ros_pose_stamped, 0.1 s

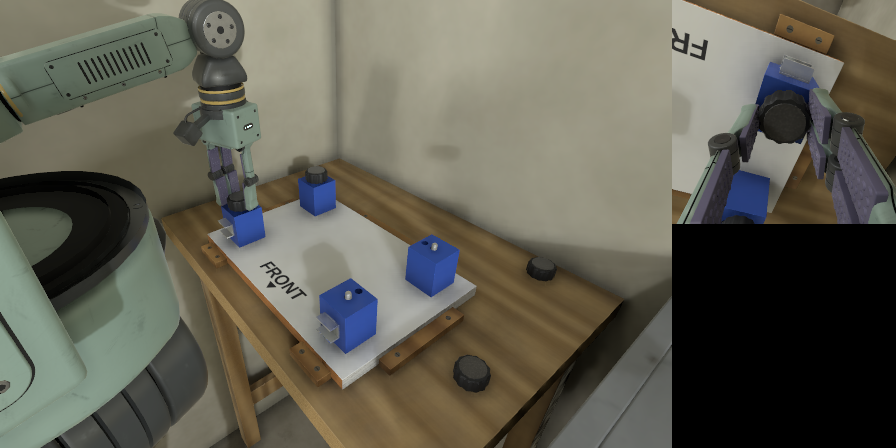R 557 281 101, 0 0 -100, -11 99 0, 38. Base. Camera 214 -207 410, 65 54 -54, 63 -78 -2
pose: {position: {x: 0.5567, y: 0.2815, z: 0.1010}, orientation: {x: 0.057, y: -0.998, z: 0.000, w: 0.001}}
gripper: {position: 0.0380}
base: {forward: 0.0000, left: 0.0000, turn_left: 0.000}

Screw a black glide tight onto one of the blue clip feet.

pose: {position: {x: 0.5567, y: 0.2815, z: 0.1010}, orientation: {x: 0.103, y: -0.995, z: 0.000, w: 0.001}}
gripper: {position: 0.0492}
